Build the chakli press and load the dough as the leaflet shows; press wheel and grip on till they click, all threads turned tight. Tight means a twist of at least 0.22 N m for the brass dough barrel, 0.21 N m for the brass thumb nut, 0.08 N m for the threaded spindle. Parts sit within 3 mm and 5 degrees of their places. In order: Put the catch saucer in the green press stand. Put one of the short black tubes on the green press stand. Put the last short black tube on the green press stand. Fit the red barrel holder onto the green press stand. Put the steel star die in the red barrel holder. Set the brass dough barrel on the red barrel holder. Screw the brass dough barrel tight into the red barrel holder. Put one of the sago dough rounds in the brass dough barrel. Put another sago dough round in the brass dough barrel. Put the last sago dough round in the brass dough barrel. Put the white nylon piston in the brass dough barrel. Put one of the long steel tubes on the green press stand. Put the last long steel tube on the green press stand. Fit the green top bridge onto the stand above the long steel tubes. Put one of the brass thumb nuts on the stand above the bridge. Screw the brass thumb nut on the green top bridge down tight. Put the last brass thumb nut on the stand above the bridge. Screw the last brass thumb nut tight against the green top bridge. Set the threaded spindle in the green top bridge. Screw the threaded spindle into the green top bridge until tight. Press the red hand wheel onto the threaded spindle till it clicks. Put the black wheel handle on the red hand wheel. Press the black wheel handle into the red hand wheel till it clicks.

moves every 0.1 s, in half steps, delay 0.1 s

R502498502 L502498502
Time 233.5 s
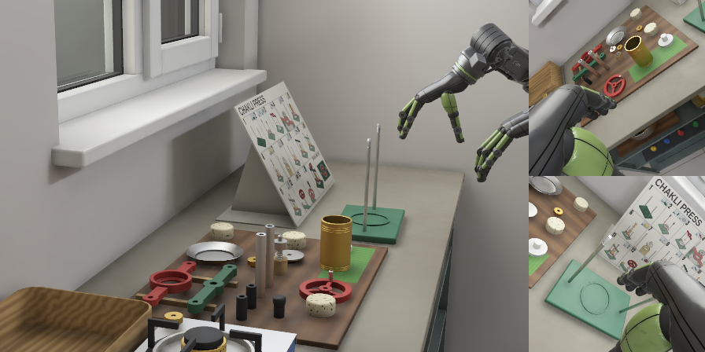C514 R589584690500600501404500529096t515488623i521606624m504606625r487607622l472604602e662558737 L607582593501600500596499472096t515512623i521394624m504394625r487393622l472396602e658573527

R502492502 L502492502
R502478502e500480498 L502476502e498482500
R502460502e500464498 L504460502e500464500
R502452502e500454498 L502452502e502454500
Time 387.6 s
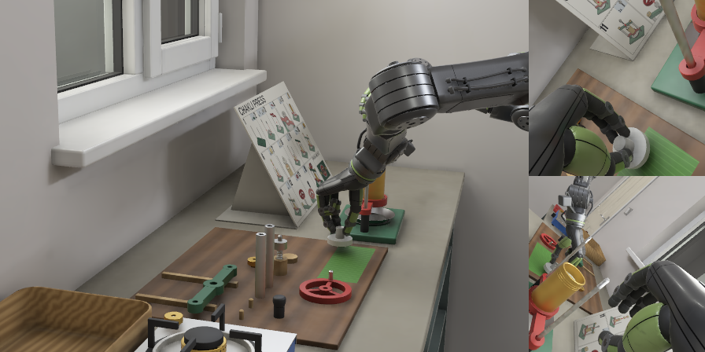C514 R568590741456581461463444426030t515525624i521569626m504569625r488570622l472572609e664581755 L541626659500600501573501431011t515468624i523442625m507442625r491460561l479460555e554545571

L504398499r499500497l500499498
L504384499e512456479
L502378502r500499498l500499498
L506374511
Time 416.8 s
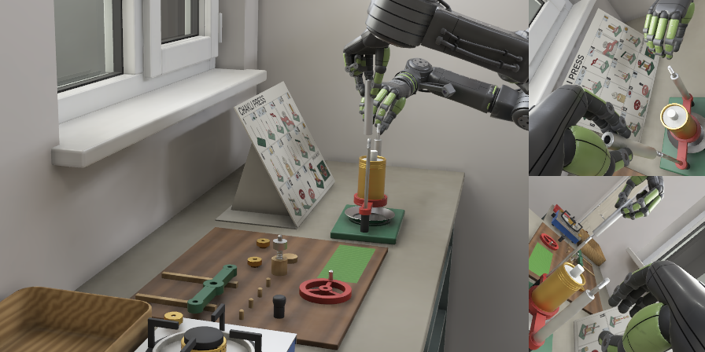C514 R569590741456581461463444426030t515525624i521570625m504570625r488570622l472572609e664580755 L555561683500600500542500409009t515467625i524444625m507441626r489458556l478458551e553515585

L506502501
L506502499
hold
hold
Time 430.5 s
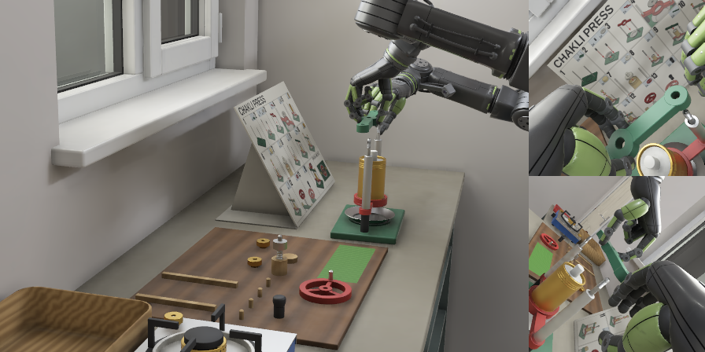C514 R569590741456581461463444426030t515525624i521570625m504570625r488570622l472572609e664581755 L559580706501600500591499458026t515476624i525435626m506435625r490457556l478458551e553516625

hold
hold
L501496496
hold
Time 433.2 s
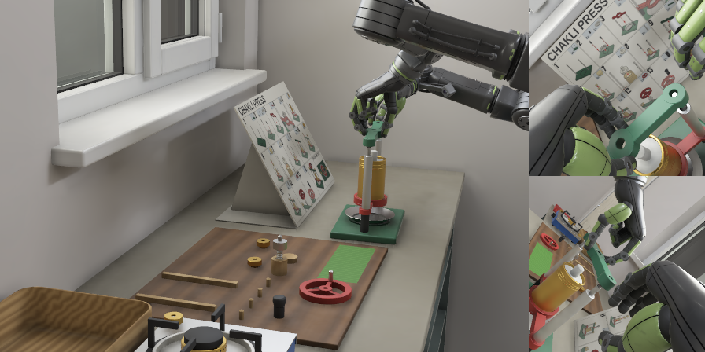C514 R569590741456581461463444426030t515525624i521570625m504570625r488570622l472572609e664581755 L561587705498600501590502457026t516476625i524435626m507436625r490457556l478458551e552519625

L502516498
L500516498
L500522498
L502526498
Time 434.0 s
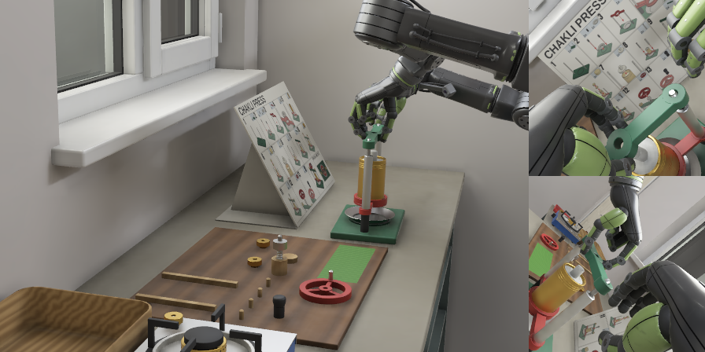C514 R569590741456581461463444426030t515525624i521570625m504570625r488570622l472572609e663580755 L561589705498600503590503457025t514477624i525436625m506437623r490457556l478458551e552521626

L501510496
L501500496
L503494495
L503490493500500502500e502492498
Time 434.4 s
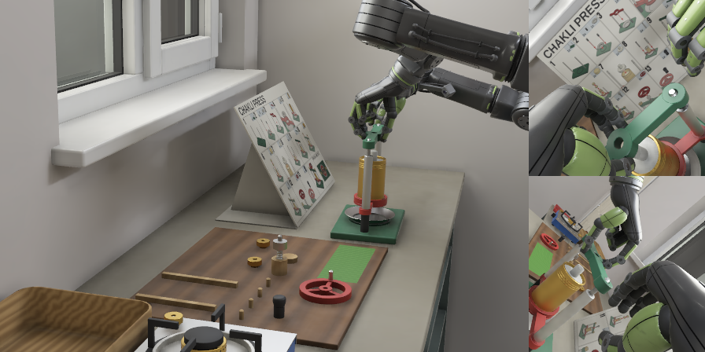C514 R569590741456581461463444426030t515525624i521570625m504570625r488570622l472572609e663581755 L561589705499600502590502457025t514477624i525436626m506437624r490457556l478458551e552521626

L503490495503498504500e502490500
Le502492502
hold
hold
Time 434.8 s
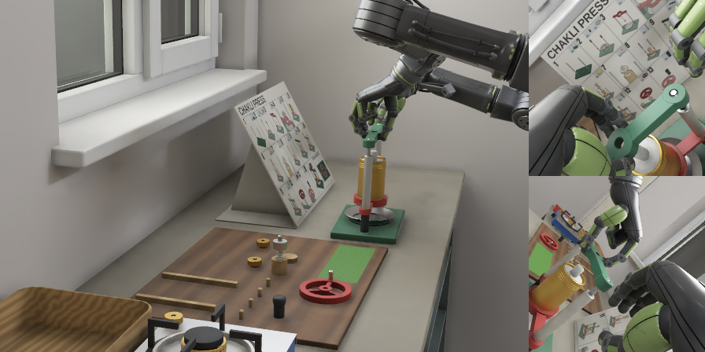C514 R569590741456581461463444426030t515525624i521570625m504570625r488570622l472572609e664581755 L561588705497600503591504458026t514476624i525435626m506436624r490457556l478458551e552520626

hold
L502500498
L502504498
L502508498
L502508498
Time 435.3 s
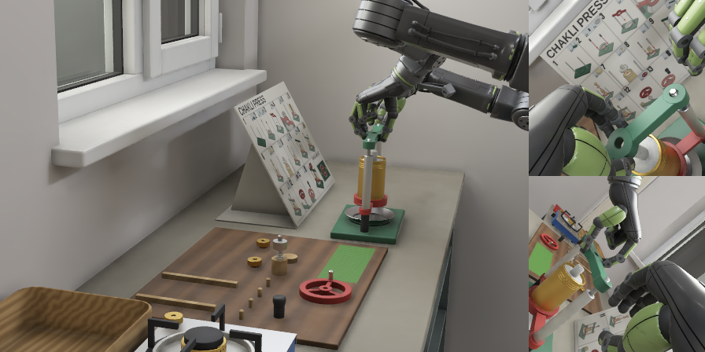C514 R569590741456581461463444426030t515525624i521570625m504570625r488570622l472572609e664581755 L561589705497600503591504458026t514476624i525435626m506436624r490457556l478458551e552520626

L502506498
L502506498
L502506498
L502506498
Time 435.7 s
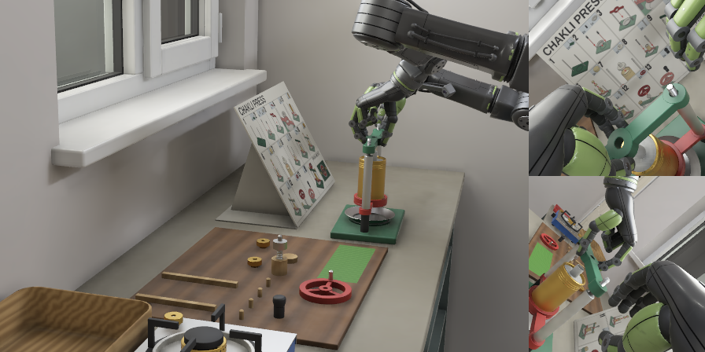C514 R569590741456581461463444426030t515525624i521570625m504570625r488570622l472572609e664581755 L561592705497600502591504458026t514476624i525435626m506436624r490457556l478458551e552522627

L502502498
hold
hold
L502498498500502500500t501483496i498509497m500507497
L501494496t500501500i500501500m500501500
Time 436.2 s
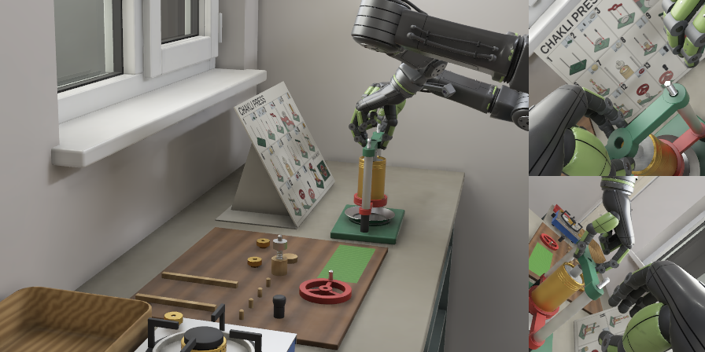C514 R569590741456581461463444426030t515525624i521570625m504570625r488570622l472572609e664581755 L561593705497600503591504458026t514476624i525435626m506436624r490457556l478458551e552522627

L503476495500500500500t500502500i500498500m500498500
L504454497500498500500t500504500i500496500m500496500
L504432497t500508499i500488499m500489500r500501502l500501501
L499420494i499488500m500489501r500500504l501503503e509456484
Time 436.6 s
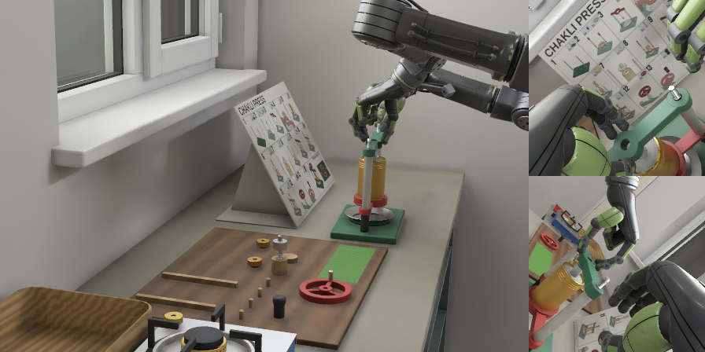C514 R569590741456581461463444426030t515525624i521570625m504570625r488570622l472572609e664581755 L562587704497600503591504458032t514480624i525432626m506433624r490457556l478458551e553518625

L478428480500502500500t501504500i499492500r500501504l500501504
L451450461500504500500t501500501i499498500r500502507l500501503
L429494443498506500500l501501505
L415532433498508498500r500501504
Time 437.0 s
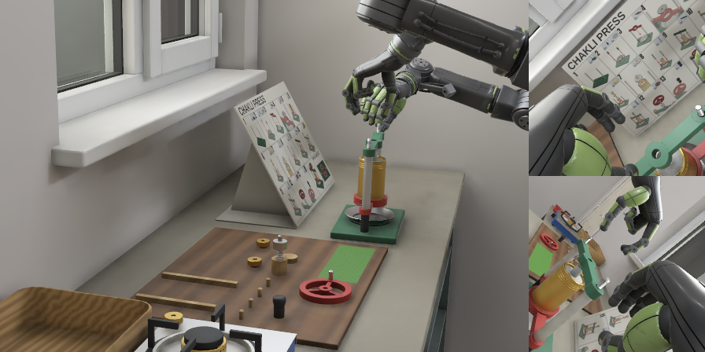C514 R569590741456581461463444426030t515525624i521570625m504570625r488570622l472572609e664581755 L557574701497600503590504457048t515485624i524422626m506424625r490459561l478460555e552513617

L410552430500508498500t500499500r500500502l501500504e486540411
L410554430500508500500l500500502e493538416
L413552432498508500500e499536423
L415552432498508500500
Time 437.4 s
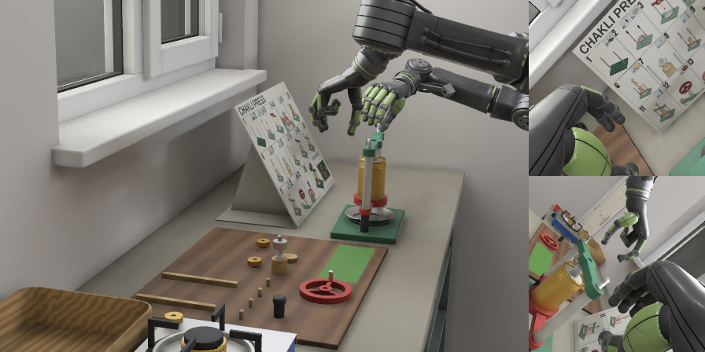C514 R568590741456581461463444426030t515525624i521570625m504570625r488570622l472572609e664581755 L537584686498600502587503451046t515484625i524422626m506423625r490460565l479461559e549521598

L413550434500508500500
L413552434500506498500
L415556433498506498500
L420562437498508500500e506524470
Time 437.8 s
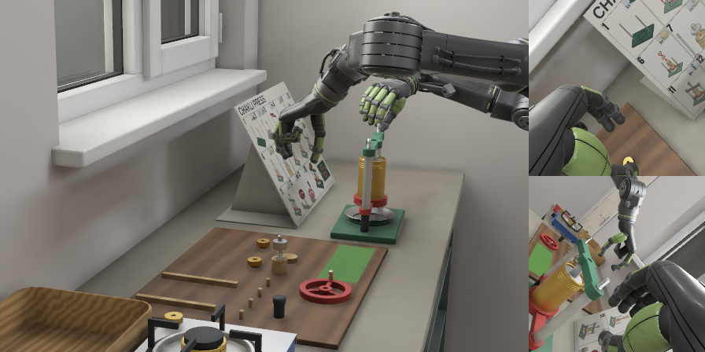C514 R569590741456581461463444426030t515525624i521570625m504570625r488570622l472572609e664581755 L518595672499600501584501446046t515484625i524422626m506423625r490460566l478461559e550529583

L432576448
L449588461500504500500
L471592475500504500500
L487582488
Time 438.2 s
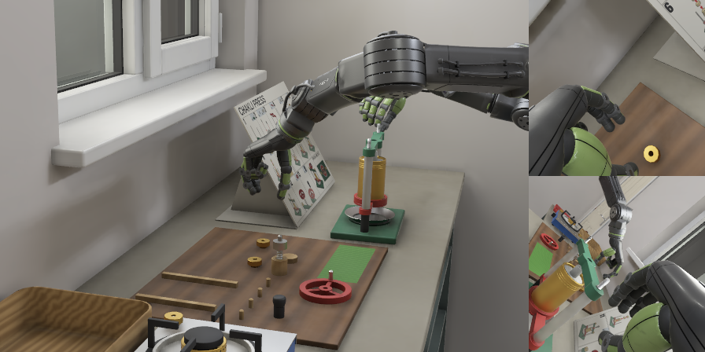C514 R568590741456581461463444426030t515525624i521570625m504570625r488570622l472572609e664581755 L502615659500600500582500442046t515484625i524422626m506423625r490460566l478461559e551538580

L498562498
L500542502e495518517
L502522502e496508513
Le498502509
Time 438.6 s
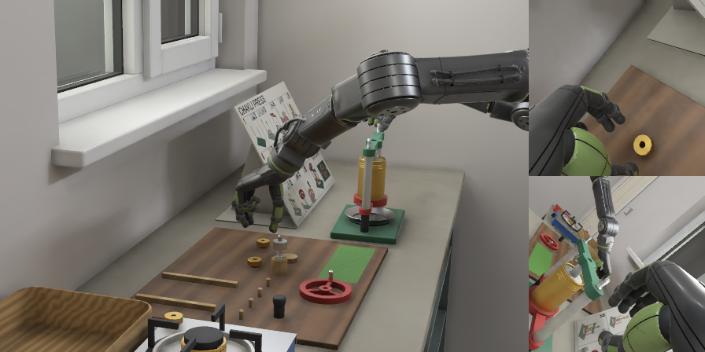C514 R568590741456581461463444426030t515525624i521570625m504570625r488570622l472572609e664581755 L501628659500600500581500442046t515484625i524422626m506423625r490460566l478461559e550543583

hold
hold
hold
hold
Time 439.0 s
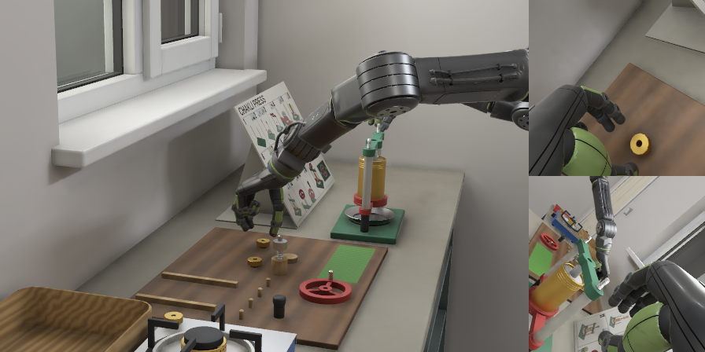C514 R569590741456581461463444426030t515525624i521570625m504570625r488570622l472572609e664581755 L501628659500600500581500442046t515484625i524422626m506423625r490460566l478461559e550543583

hold
L502496502
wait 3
L507504505t500497500i500502500m500501500
L510514508t500492499i499504500m500503500r500500499l501500499
L510522510t500497500i500502500m500501500r500500501l501500500
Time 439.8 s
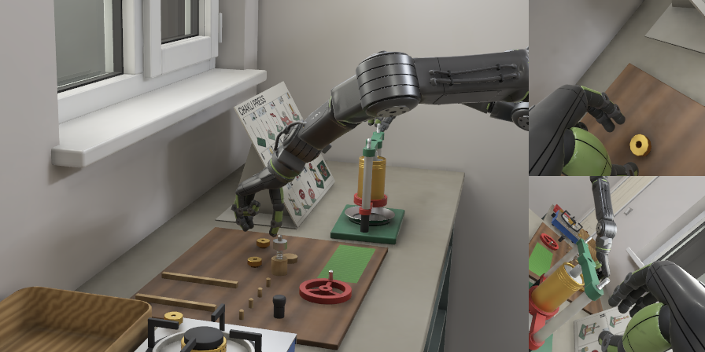C514 R569590741456581461463444426030t515525624i521570625m504570625r488570622l472572609e664581755 L502629660500600500581500442044t515483625i524423626m506424625r490460566l478461559e550544584

L508526509t500494499i500504499m500504499r500500499l500500499
L505522505t500502500i500501500m501500500r500500501l500500501
L504516501
L502508500
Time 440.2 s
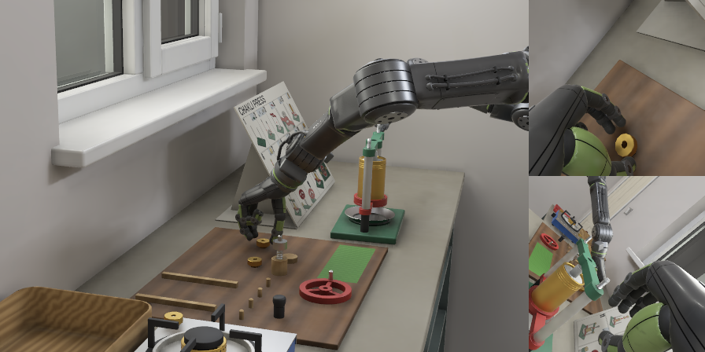C514 R568590741456581461463444426030t515525624i521570625m504570625r488570622l472572609e664581755 L503634661500600500581500442036t515478624i524427625m506427625r490460565l479461559e549546586

hold
hold
hold
Lt500495500i500506500m500505500
hold
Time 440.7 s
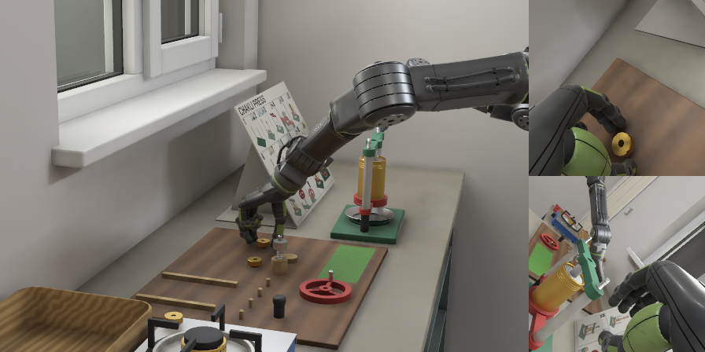C514 R569590741456581461463444426030t515525624i521570625m504570625r488570622l472572609e664581755 L503636661500600500581500442039t515480624i524426626m507426625r490460566l479461560e549547587

Li500506500m500505500
Lt500496500i500506500m500505500
Lt500496500i500506500m500505500
Lt500496500i500506500m500505500
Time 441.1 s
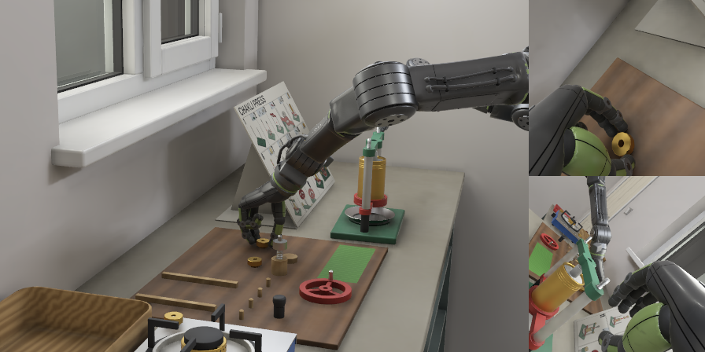C514 R569590741456581461463444426030t515525624i521570625m504570625r488570622l472572609e664581755 L503636661500600500581500442026t515475624i524434626m507433625r490460566l479461560e549547587

Lt500496500m500505500
Lt500501500i500501499m500505500
Lt500497499i500503499m500501499
Lt500492498i499505499m499501499r500500498l500500499
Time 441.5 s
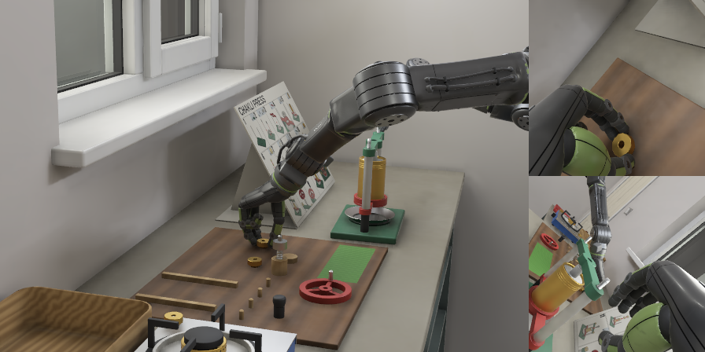C514 R569590741456581461463444426030t515525624i521570625m504570625r488570622l472572609e664581755 L503635661500600500581500442023t515475625i524437626m507437626r490460566l479461560e549547587

Lt501489498i499505499m499501499r500500497l501500497
Lm500503499
L502488500i499505498r500500497l501499497
L502476500i499506498m500504498r500500497l501500497
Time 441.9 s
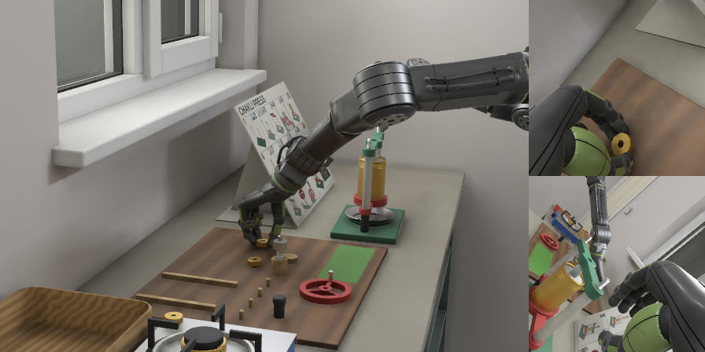C514 R569590741456581461463444426030t515525624i521570625m504570625r488570622l472572609e664581755 L503635661500600500581500442021t515473624i524438626m506436625r490460564l479461557e549547586

L504456499t501491498
L504434501r500500497l500500498
L505414503t501490498l500500498e501458485
L510396508500496500500r500499497l500500498e505452485
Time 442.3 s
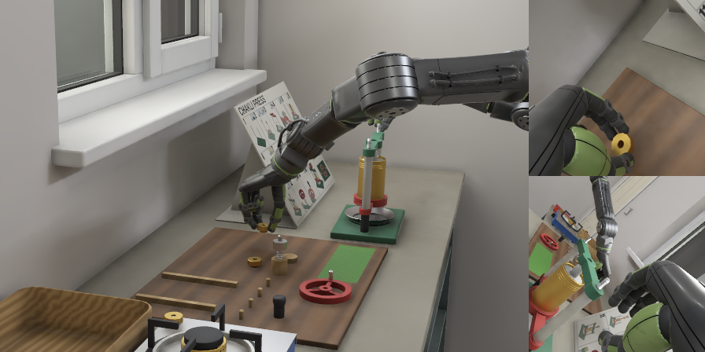C514 R568590741456581461463444426030t515525624i521570625m504570625r488570622l472572609e664581755 L503625661500600500581500442020t515473624i524438625m506437625r490460560l479461554e550543584

L529394525500488500500t501489497m500504499r500499497l500499498e500454502
L559410549500476498500t501488497i499507499m500505499
L578424574500466500500r500499498
L589440586498460500500i499507498r500499499l500499499e485472587
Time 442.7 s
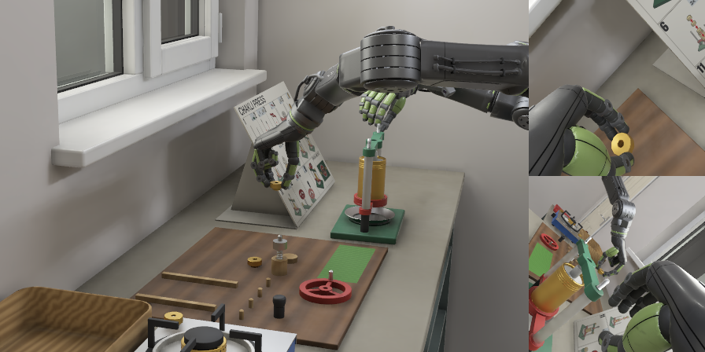C514 R569590741456581461463444426030t515525624i521570625m504570625r488570622l472572609e664580755 L511604668500600500588500453020t515472624i524438626m506436625r490459557l479460552e550534583

L594448589500458500500m500505498e489466606
L595450589500458500500e496470621
L593450587500458500500r499499499l500499500e506472629
L593452585500458498500e519472635
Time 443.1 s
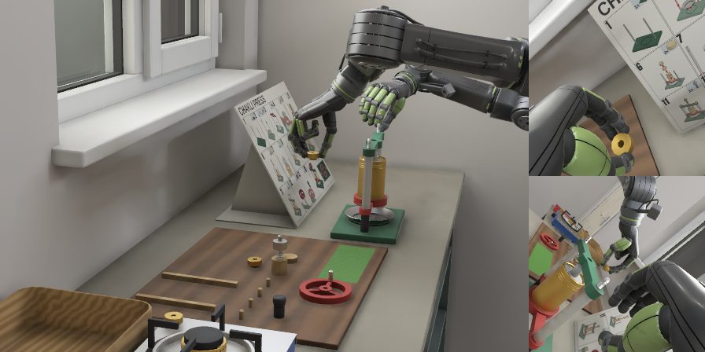C514 R569590741456581461463444426030t515525624i521570625m504570625r488570622l472572609e664581755 L530593687499600500598501482020t515472624i524438626m506437625r490458556l478459551e548527604

L593450585500458498500e534472638
L595450585500456500500
L592450583500458500500
L590454580500460500500e567488621
